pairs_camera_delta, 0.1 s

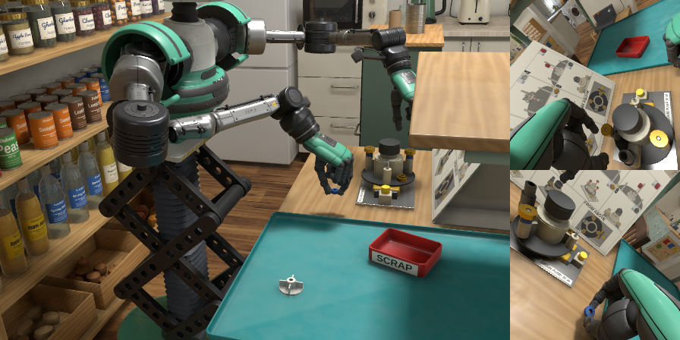R 175 43 1156, 5 92 38, 95 7 -30, 5, tips 15 33 124, 16 59 125, 6 45 63, -10 43 56, -22 42 51. L 360 -99 1263, 4 92 40, -39 -35 85, 18, tips 15 -23 124, 15 -70 125, 6 -44 75, -10 -40 66, -21 -39 59. Base. Camera 558, -5 -92 -39

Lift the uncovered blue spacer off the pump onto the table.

R: position x=-12 y=+33 z=+7 rotation rx=+0.0 ry=-0.2 rz=+0.2 grip=-5 thumb thumb_x=+0 thumb_y=+3 thumb_z=+0 index index_x=+0 index_y=-3 index_z=-1 middle middle_x=+0 middle_y=-1 middle_z=+3 ring ring_x=+0 ring_y=-1 ring_z=+3 little little_x=+1 little_y=-1 little_z=+2 | L: position x=+5 y=+12 z=-19 rotation rx=+0.0 ry=+8.5 rz=+3.0 grip=-1 thumb thumb_x=+1 thumb_y=+1 thumb_z=-1 index index_x=+0 index_y=+0 index_z=+0 middle middle_x=+0 middle_y=+0 middle_z=+0 ring ring_x=+0 ring_y=+0 ring_z=+0 little little_x=+0 little_y=+0 little_z=+0 | base forward=+0 left=+0 turn_left=+0.0
